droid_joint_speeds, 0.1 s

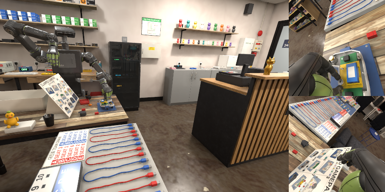R joints 142 24 -114 116 95 -69 87, 424 -44 1106, 0 0 -100, 100 0 0, 96, tips 15 -12 123, 21 106 124, 4 106 125, -13 107 122, -28 104 102. L joints 31 33 -23 94 18 -82 40, 562 312 805, -1 0 -100, -94 -34 0, 2, tips 12 -35 123, 16 -61 124, 7 -44 67, -10 -40 59, -22 -39 54. Torso joints 380. Base. Camera 1747 138 1244, -86 40 -32, 41 91 4

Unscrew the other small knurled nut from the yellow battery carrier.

[0.00, 0.00, 0.00, 0.00, 0.00, 0.00, 0.00, 0.00, 0.000, 0.000, 0.000, 0.000, 0.000, 0.000, 0.000, 0.000, 0.000, 0.000, 0.000, 0.000, 0.000, 0.000, 0.000, -0.03, 0.31, 0.03, -0.07, 0.80, 0.58, -1.01, 0.98, 0.000, 0.000, 0.000, 0.000, 0.000, 0.000, 0.000, 0.000, 0.000, 0.000, 0.000, 0.000, 0.000, 0.000, 0.000, 0.000, 0.000, 0.000, 0.00]
